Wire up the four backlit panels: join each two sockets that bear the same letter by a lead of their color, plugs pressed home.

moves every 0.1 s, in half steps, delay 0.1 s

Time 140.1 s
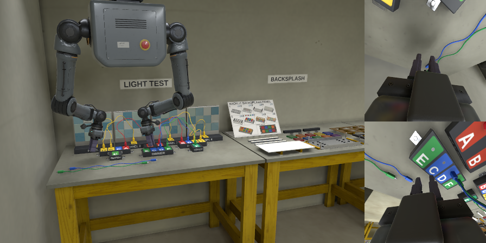C512 R452634666523597494529499596022e502553618 L361634642474595481558500419022e358551574

R509526452494462463500 L450526438483524532500
R509526452498462462500 L453526442485524531500
R508526454500462463500 L454524442485524531500
R509522458502466468500 L460522449489520528500
R507518466504472476500 L469518459491516522500
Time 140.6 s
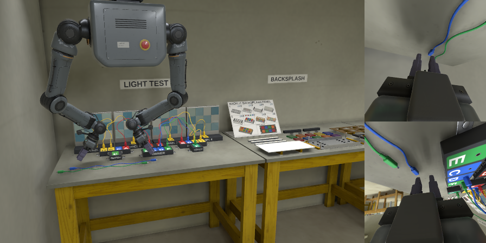C512 R454642652559581508488500599022e492552628 L346641624440576477536500407022e345546576

R505512476502480484500 L479512472493512517500
R503506488502490490500 L489508485496508509500
R502504494500496496500 L494504493498504504500
hold
hold
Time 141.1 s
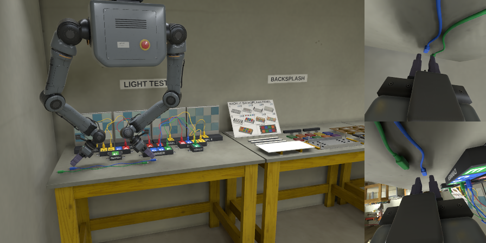C512 R456644647566573517475500597022e487552629 L342644618430568480528500404022e344546578

hold
hold
L502500501
hold
L502500501
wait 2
